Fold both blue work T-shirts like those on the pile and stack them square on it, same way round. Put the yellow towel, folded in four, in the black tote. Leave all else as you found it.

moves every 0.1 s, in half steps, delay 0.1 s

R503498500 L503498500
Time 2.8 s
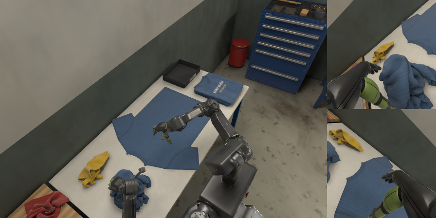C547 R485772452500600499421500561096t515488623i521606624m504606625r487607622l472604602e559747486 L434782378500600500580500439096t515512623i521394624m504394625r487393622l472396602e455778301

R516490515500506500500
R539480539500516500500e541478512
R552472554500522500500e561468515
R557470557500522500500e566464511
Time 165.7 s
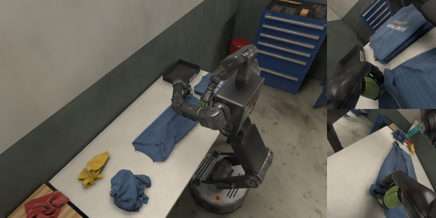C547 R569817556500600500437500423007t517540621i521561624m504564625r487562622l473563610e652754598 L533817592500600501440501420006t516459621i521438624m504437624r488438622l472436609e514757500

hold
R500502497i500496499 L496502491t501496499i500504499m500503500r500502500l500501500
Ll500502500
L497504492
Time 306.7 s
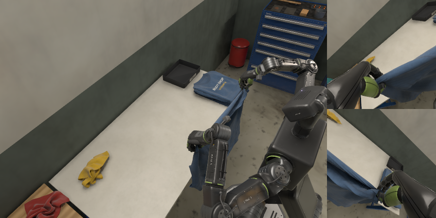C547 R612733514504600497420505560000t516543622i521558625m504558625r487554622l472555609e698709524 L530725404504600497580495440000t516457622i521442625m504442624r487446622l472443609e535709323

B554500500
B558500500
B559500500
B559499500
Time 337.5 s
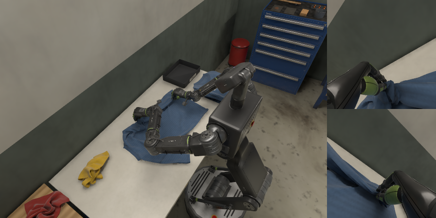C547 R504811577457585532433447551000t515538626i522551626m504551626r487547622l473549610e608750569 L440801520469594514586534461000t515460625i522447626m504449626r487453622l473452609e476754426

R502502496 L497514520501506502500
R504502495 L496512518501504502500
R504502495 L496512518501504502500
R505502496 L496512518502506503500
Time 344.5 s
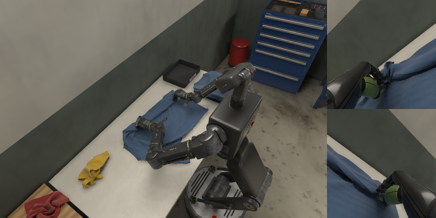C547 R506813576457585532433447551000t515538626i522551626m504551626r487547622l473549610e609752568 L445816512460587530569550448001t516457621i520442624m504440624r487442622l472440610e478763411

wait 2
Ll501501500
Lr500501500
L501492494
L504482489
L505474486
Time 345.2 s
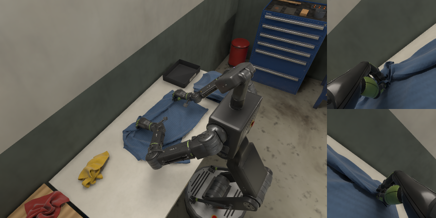C547 R506813576457585532433447551000t515538626i522551626m504551626r487547622l473549610e609752568 L446815511460587530569550448000t516457621i521442624m504441624r487445622l473443610e477763410

L507472485502502499500
L507472485
L505472484t501494498m500502500e490482487
L507472485
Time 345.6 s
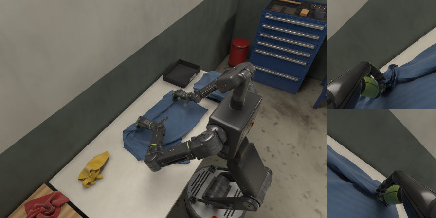C547 R506813576457585532433447551000t515538626i522551626m504551626r487547622l473549610e609752568 L447809508461587531569550448000t516457621i521442624m504441624r487445622l473443610e476761406

L507474485
L510474483500498500500t501493498i500507498r500501500l500501500
L512476479500496500500m500502499
L513480478500496500500
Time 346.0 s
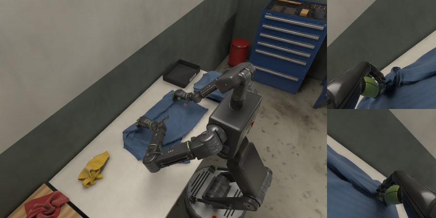C547 R506813576457585532433447551000t515538626i522551626m504551626r487547622l473549610e609752568 L448804505460587530570550448000t516457622i521442625m504441625r487445622l473443610e475758403

L515482479500494500500t500492497m500503499l500501500
L513482478500494500500i499508498r500501500
L515480479500494500500
L515480479500494500500
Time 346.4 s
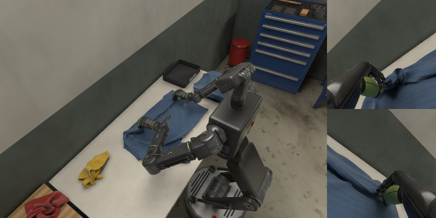C547 R506813576457585532433447551000t515538626i522551626m504551626r487547622l473549610e609752568 L451800501459587529572550451000t516457622i521442625m504442624r487446622l473444610e475757400

L513482478500494500500m500503499l500501500
L511486482t501491497r500501500
L506492491500498500500i499508497e497494500
Le496494505
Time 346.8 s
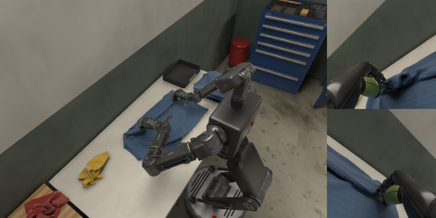C547 R506813576457585532433447551000t515538626i522551626m504551626r487547622l473549610e609752568 L454797497458587527573550454000t516457622i521443625m504443624r487447622l473445610e475757397

Li500509497m500503499l500501500
Li500509497
Lt501490496
Lr500501500
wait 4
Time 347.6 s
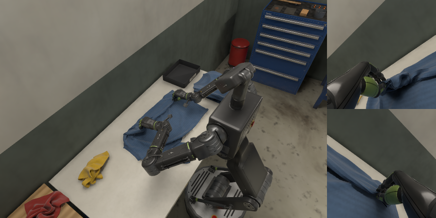C547 R506813576457585532433447551000t515538626i522551626m504551626r487547622l473549610e609752568 L454797497458587527574550454000t516457622i521443626m504443625r487448622l473446610e474756398

L507498490500498500500
L510498480500494500500
L511500477498494501500
L511500477498494501500
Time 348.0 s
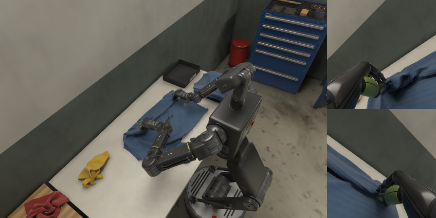C547 R506813576457585532433447551000t515538626i522551626m504551626r487547622l473549610e609752568 L455797495457587526575550456000t516457622i521443626m504443625r487448622l473446610e474757397

L511500477500494500500
L511498477500494500500
L511498477500494500500
L511500477500494500500
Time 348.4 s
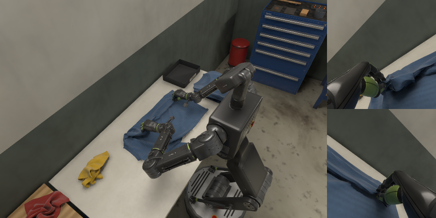C547 R506813576457585532433447551000t515538626i522551626m504551626r487547622l473549610e609752568 L457797490456587524576550459000t516457622i521443626m504443625r487448622l473446610e475757395

L510506480501494502500
L510512480500492503500
L510516480500492503500
L511516482501492502500
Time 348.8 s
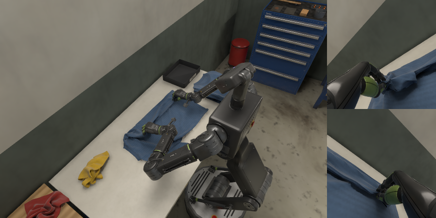C547 R506813576457585532433447551000t515538626i522551626m504551626r487547622l473549610e609752568 L459799486454586521578551463000t516457622i521443626m504443625r487448622l473446610e476759393

L510514483501494502500
L510514483501494502500e504506499
L510514480501492504500e504508499
L510514483e506510501
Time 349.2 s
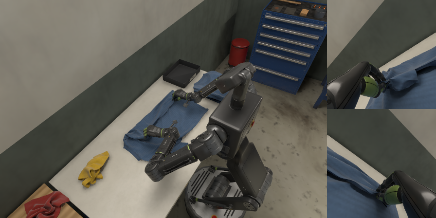C547 R506813576457585532433447551000t515538626i522551626m504551626r487547622l473549610e609752568 L461803482452585520579552468000t516457622i521443626m504443625r487448622l473446610e478762392

L507508490501496502500
hold
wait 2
L500498497
hold
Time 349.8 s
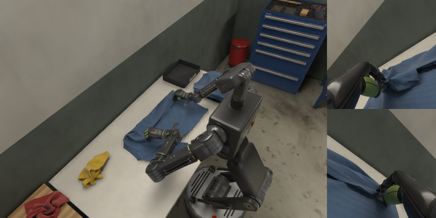C547 R506813576457585532433447551000t515538626i522551626m504551626r487547622l473549610e609752568 L462805480450585519579553470000t516457622i521443626m504443625r487448622l473446610e479763392

L500500497
L503508500
L503516500
L504520502
L504520502499500498500
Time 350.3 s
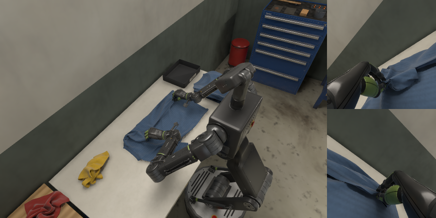C547 R506813576457585532433447551000t515538626i522551626m504551626r487547622l473549610e609752568 L462807481450585519579553470000t516457622i521443626m504443625r487448622l473446610e479764393

L504522502
L503520500
hold
L502502499
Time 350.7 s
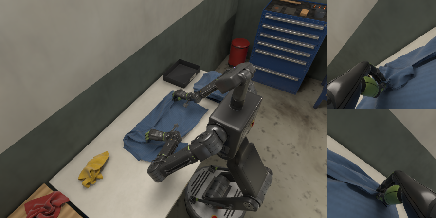C547 R506813576457585532433447551000t515538626i522551626m504551626r487547622l473549610e609752568 L462812481451585519579553469000t516457622i521443626m504443625r487448622l473446610e480766394

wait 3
Rt502521492 L503496498
Rt501516494i499491497m500497498r500502500l499502500 L503496498501500502500t500496498i500505498m500501499r500497500l500497500
R502496496t501500498i499506500m500508500r500511500l498513501 L502498496t500508501i500496499m500494500r500489500l498490500
R505496494500500497500t500501499i499505500m500505500r500507499l499507500 L505498494t499511502i500495500r500489500l500489500
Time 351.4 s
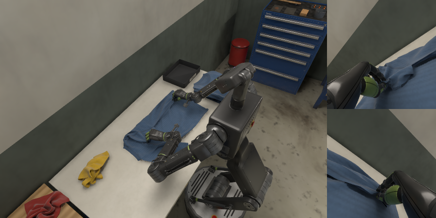C547 R506813576457585532433447551000t515538626i522551626m504551626r487547622l473549610e609752568 L463812481450585519579553470000t516457622i521443626m504443625r487448622l473446610e481767394

R514494489t500488499i499516499m500514499r500516500l500514500 L517494490t499518502i500488500m500488501r500486500l500487500
R526490481t500494500i499509499m500505500r500506500l501505499e515490504 L531492485t500511502i500493501m500495501r500493500l501493500e502500496
R531490477t500489500i500512500m500511500r500512500l501511499e520490503 L537492483t500509500i500493500m500494500r500493500l500493500e502500496
R529486476t500496500i500504500m500504500r500505500l501506499e520490503 L536488481i500496500m500497500r500496500l500495500
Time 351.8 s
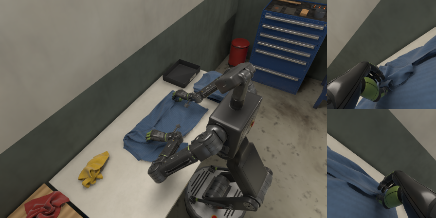C547 R509812574458585532432447551016t515531624i521563625m504562625r487561622l472562610e611751568 L466811479450585519579553470024t515472624i521433625m504433625r487433622l472432610e481767393

R525472477494500492500t500493500i500506500m500508500r500509500l500509500 L529474481496498491500t500504500i500496500m500496500r500496500l500495500
R517452475489500486500t500496500i500503500m500504500r500505500l500505500 L521456482494496482500t500504500i500496500m500496500r500496500l500496500
R513442478487500482500t500494500i500506500m500506500r500506500l500507500 L514448482493496478500
R515446474486498481500t500495500m500504500 L516450481492496479500t500503500i500497500m500497500r500497500l500498500
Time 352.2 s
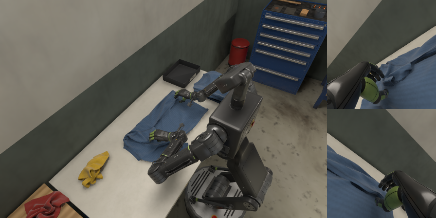C547 R514806569463588529430453553029t515525624i521569625m504569625r487570622l472571609e615746570 L473806476456588516583547470033t515477624i521429625m504429625r487428622l472426610e481766391

R524454465486498481500m500504500r500503500 L516456478492494479500
R531464455487500482500t500497500i500502500r501503500l500502500 L514464475493492480500t500502500l500498500e487480500
R533468451487500482500 L513468473495490479500
R530470450487500482500t500498500i500502500m500501500l500502500e494474505 L511470474495490479500t500502500i500499500m500499500r500499500
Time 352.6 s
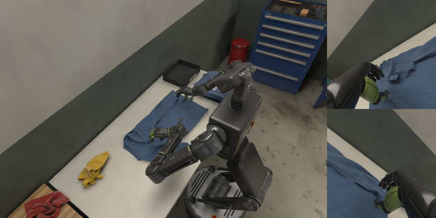C547 R520797561475595519424469557038t515520624i521573625m504574625r487574622l472576609e617739572 L476797471470595510590532471039t515480624i521426625m504426625r487426622l472424610e478762390

R530470450487500482500m500501500r500501500 L511472474493490478500
R530474453488500484500 L511474477493492480500
R520484470492500489500 L508482484496494488500
R507492490
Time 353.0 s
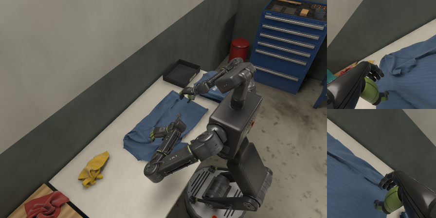C547 R527792551487599510421484559041t514519624i521575625m504575626r488576622l472578609e616735573 L479792466485599504596516477041t515482624i521425625m504425625r487425622l472423610e477759390

L502498499
hold
hold
hold
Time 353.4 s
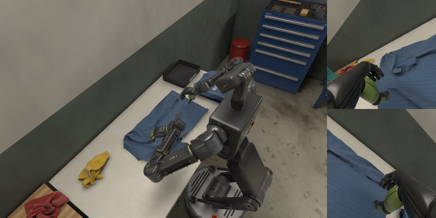C547 R527791549489599508420486559041t514519624i521575625m504575626r488576622l472578609e616734573 L480791465486599503596514478042t515482624i521425625m504425625r487425622l472423610e477759390

B496498500
B486490500
B474480500
B465473500
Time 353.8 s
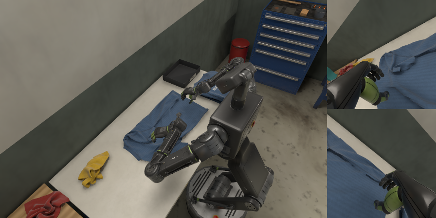C547 R530791549490599509420487559041t514519624i521575625m504575626r488576622l472578609e619734572 L483791465487599503597514478042t515482624i521425625m504425625r487425622l472423610e480759390

B459470500
B461471500
B469477500
B482486500
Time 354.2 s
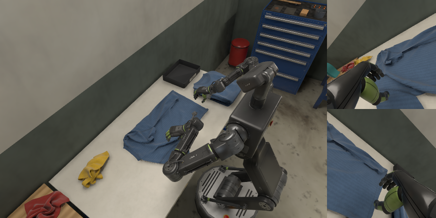C547 R554790549489599509421486559041t514519624i521575625m504575626r488576622l472578609e639734573 L506790465485599503596515478042t515482624i521425625m504425625r487425622l472423610e500759390

hold
hold
hold
hold
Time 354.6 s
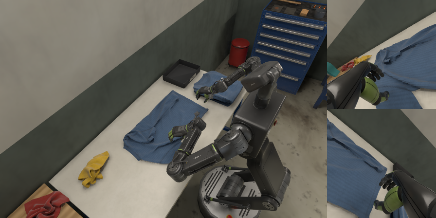C547 R555791550490599509420487559041t514519624i521575625m504575626r488576622l472578609e644734573 L507791465486599503597514478042t515482624i521425625m504425625r487425622l472423610e505758389

hold
hold
hold
hold
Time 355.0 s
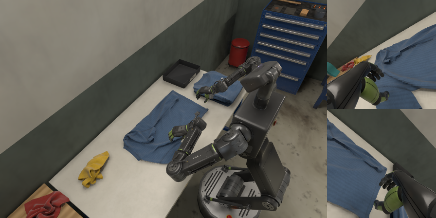C547 R556791550489599509421486559041t514519624i521575625m504575626r488576622l472578609e644734573 L509791465486599503596514478042t515482624i521425625m504425625r487425622l472423610e505759390

hold
hold
R502504496499500498500i500499500 L472500493499506498500t500503500i500497500m500497500r500496500l500496499
R504512495t501501500i501500500m500499500r500499500l500499500 L442502488499510498500t500505500i500494500m500494500r500494500l500494500
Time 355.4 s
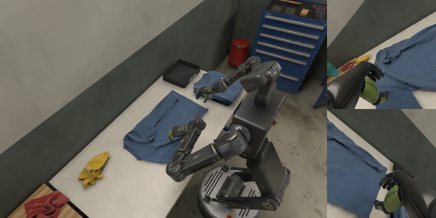C547 R556791550489599508420486559041t514519624i521575625m504575626r488576622l472578609e644734573 L508791465487599503596514477042t515482624i521425625m504425625r487425622l472423610e505759390

R502516493499500498500i500499500 L425502486500512497500t500506500i500494500r500494500l500494500
R500516493498500497500 L425502486499514496500i500495500m500495500r500496500l500496500
R501516494498500497500 L426500487499514496500t501505500i500495500m500495500r500495500l501496500
R501518494498500497500t500501500m500499500r500499500l500499500 L426500487500514497500t501505500i500495500m501495500r500495500l501496500
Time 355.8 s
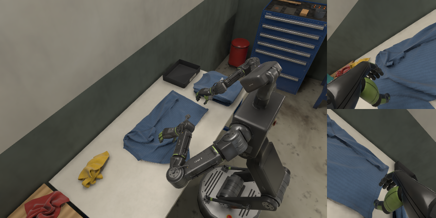C547 R556795549492599507420489559040t515519624i521574625m504574625r488575622l472577609e643735573 L492792463490599503594511468054t514488624i521418625m503419625r487418622l472416609e506751378

R502516496i500499500 L428502486499512498500t500506500i500495500m501495500r500494500
R502514496499500498500i500500501 L429502488499512498500t500505500i500496500m500496500l500496499
R502516496498500497500i500499500 L427502489500514497500t500506500i500495500m500495500r500495500l500495498
R501516494498500497500r500499500l500499500 L427502489500514497500t500505500i500495500m500495500r500495500
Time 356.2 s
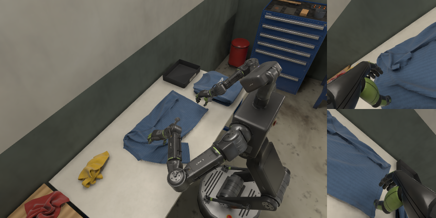C547 R556799548494600505420492560039t515520624i521574626m504573625r488574622l472576609e642737572 L476793460492600503591508459066t515494624i521413625m504413625r487412622l473411609e507746371

R502516493498500497500t500501500 L432510496498512497500t500504500i500495500m500495500l500497499
R504516495498500497500i500499500m500499500 L437516502498510497500t500505500i500495500m500495500r501495500l500498500e491494514
R503516498496500498500 L439520505498510497500
R503514498496500498500t500501500 L438520506499512498500t500504500i500496500m500496500r500496500l500496498
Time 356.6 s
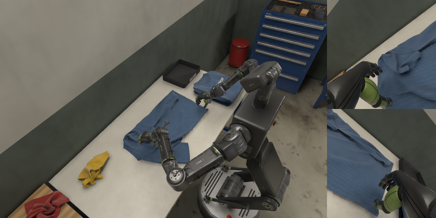C547 R556803547496600503420495560037t515521624i521573625m504573625r488573622l472575609e641739572 L461796460496600502587505451079t515500624i521406626m504407625r487406622l472406607e506744372

R505514496498500497500 L440520507499512498500
R504516495498500497500 L438520506498512497500t500503500i500497500m500496500r500496500l499494498
R504516495498500497500 L438520506498510497500l499495498
R504516495498500497500 L442524506499510498500t500502500r500498500
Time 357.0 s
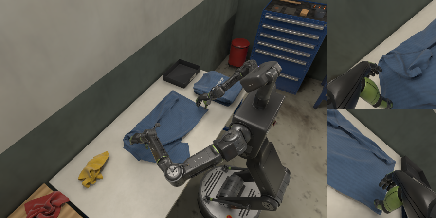C547 R557807546498600501420498560036t515521624i521572625m504572625r488573622l472575609e640740572 L447801461499600500582501443086t515504624i522402625m504403625r487402622l472403606e504745378

R503520498498500497500 L465534503499506498500
R502526499e492506499 L490544500500502500500
R503530500e492506499 L503550498
R503526500 L503548498
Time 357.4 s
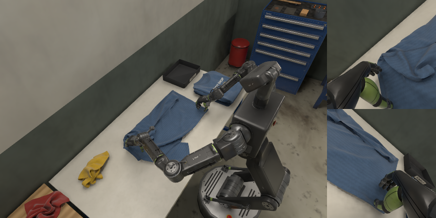C547 R557812545501600500420501560036t515521624i521572625m504572625r488573622l472575609e639742571 L441810462500600500580500440089t515505624i522402625m504401625r487401622l472401605e502748384

R503516498 L503530500
L503508500
hold
hold
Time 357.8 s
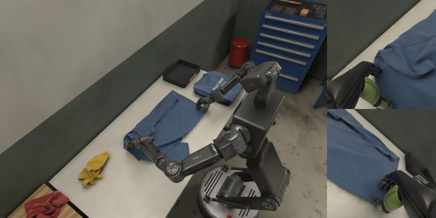C547 R557815545500600500420500560036t515521624i521572625m504572625r488573622l472575609e639743571 L441815462500600500580500440089t515505624i522402625m504401625r487401622l472401605e503751385

hold
hold
R501498502
R502498503 L501496502
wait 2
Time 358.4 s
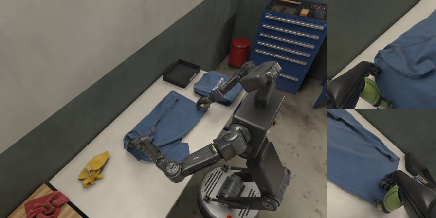C547 R557815546500600500420500560036t515521624i521572625m504572625r488573622l472575609e639743571 L441815462500600500580500440089t515505624i522402625m504401625r487401622l472401605e503751385

hold
R502500499
hold
R502502499 L502500499
L502502499
R503502500 L503502500
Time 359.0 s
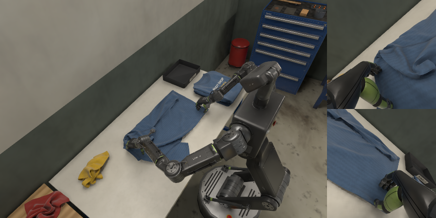C547 R557815546500600500420500560036t515521624i521572625m504572625r488573622l472575609e639743571 L441815462500600500580500440089t515505624i522402625m504401625r487401622l472401605e503751385

L503502500
R503502500
R502502499 L502500499
L502500499
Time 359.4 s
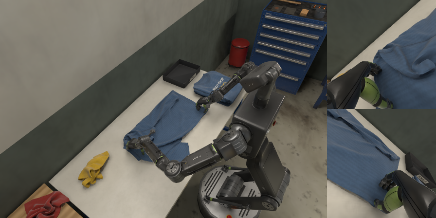C547 R557816546500600500420500560036t515521624i521572625m504572625r488573622l472575609e639743571 L441816462500600500580500440089t515505624i522402625m504401625r487401622l472401605e503751385

R502500499 L502502499
hold
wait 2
R500500500 L502498499
L498500494
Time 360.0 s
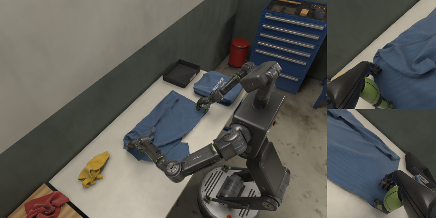C547 R557816546500600500420500560036t515521624i521572625m504572625r488573622l472575609e639744571 L441817462500600500580500440089t515505624i522402625m504401625r487401622l472401605e503752386

R502500499 L496502491
R503500500 L496500491
R503502500 L496500491
L496500491
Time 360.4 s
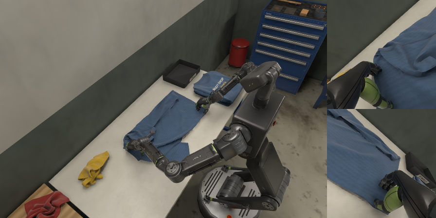C547 R557817546500600500420500560036t515521624i521572625m504572625r488573622l472575609e639744571 L440818460500600500580500440089t515505624i522402625m504401625r487401622l472401605e503752385

R502502499 L496502491
L494502489
L494502489
Rt499500500 L494502489
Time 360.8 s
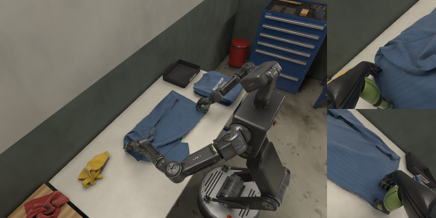C547 R557817546500600500420500560035t515522624i521572625m504572625r488573622l472575609e638744571 L438818459500600500580500440089t516505624i522402625m504401625r487401622l472401605e503752385

L496502491
L494502489
L497502490t498499500
Rt500499500 L500502493
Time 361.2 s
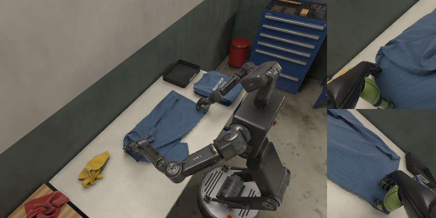C547 R557817546500600500420500560035t515522624i521572625m504572625r488573622l472575609e638744571 L437818457500600500580500440089t516505624i522402625m504401625r487401622l472401605e503752385

Lt497499500
hold
Rm500501500 Lm499501500
Lt497499500
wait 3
Ri501500500
Lm500501500
hold
hold
L503464498t499497500i499502500m500503500r500503500l500502501
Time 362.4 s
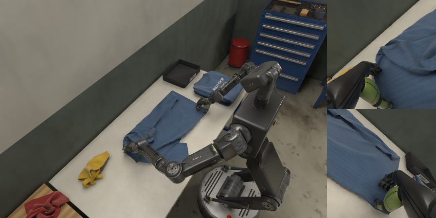C547 R557817546500600500420500560036t515521624i522572625m504572625r488573622l472575609e638744571 L437818456500600500580500440088t515505624i522402625m504402625r487401622l472401605e503752384

L510430497498500501500t500493501i499503500m500502500r500506500l500505502
Ri499500500 L534432495498494501500t501487501i499506501m500504500r500506500
L563460491500488500500t501488501i500506501m500504500r500505500l500504502
Rm499500500 L575472487500486500500t500499499i500504499m500505500r500504500l500503501
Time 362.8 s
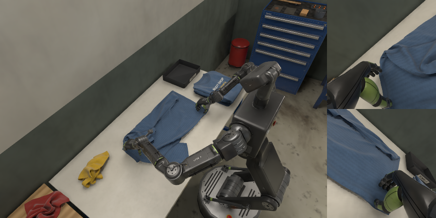C547 R557817546500600500420500560036t515521624i521572625m504572625r488573622l472575609e638744571 L440808456500600499581500441079t514498625i521405626m504404625r487406622l472405607e504748380

L575476487500486500500t500501499i501507499m500505500r500504500l501506502
L572476489500484500500t500501499i500501499m500505500r500504500
L574478490499484498500t500497500i500505500m500505500r500504500l500505501
L578486492500482497500t500496500i500505500m500505500r500504500
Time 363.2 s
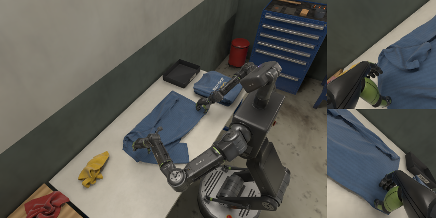C547 R557817546500600500420500560036t515521624i521572625m503572625r488573622l472575609e638744571 L455803453499600500587501451068t515495624i521412625m504410625r487411622l473411609e507745370

Rm501501500 L582498494502480499500t500496500m500505500r500505500l500504500
L585504494500480500500t500496500i500505500m500505500r500505500e505502494
L586504496499480498500t500496500i500505500m500505500r500505500l500504500
Ri501500500 L584502495499480498500t500496500m500505500r500504500
